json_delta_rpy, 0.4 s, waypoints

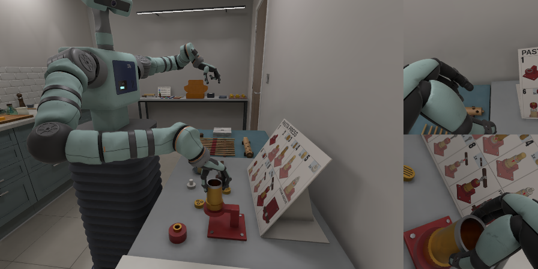R 476 -300 150, -1 0 -100, 90 43 -1, 41, tips 11 12 104, 17 66 105, 3 66 105. L 438 200 441, 24 -43 -87, -87 -50 0, 34, tips 13 -7 105, 13 -71 105, 5 -36 62. Base. Camera 509 -828 499, -12 94 -32, 99 13 -2

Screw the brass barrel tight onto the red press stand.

{"right": {"position": {"x": 1.2, "y": 1.9, "z": -0.6}, "rotation": {"roll": 0.1, "pitch": -0.6, "yaw": -48.1}, "grip": 0.33, "thumb": {"thumb_x": 4.9, "thumb_y": 20.9, "thumb_z": -4.0}, "index": {"index_x": -0.3, "index_y": -12.6, "index_z": -1.9}, "middle": {"middle_x": 0.5, "middle_y": -7.6, "middle_z": -1.8}}, "left": {"position": {"x": -0.1, "y": 0.2, "z": -0.1}, "rotation": {"roll": -0.1, "pitch": 0.0, "yaw": 0.0}, "thumb": {"thumb_x": 0.1, "thumb_y": 0.0, "thumb_z": 0.0}, "index": {"index_x": 0.0, "index_y": -0.2, "index_z": 0.0}, "middle": {"middle_x": 0.0, "middle_y": 0.2, "middle_z": -0.6}}, "base": {"forward": 0.0, "left": -0.1, "turn_left": 0.0}}
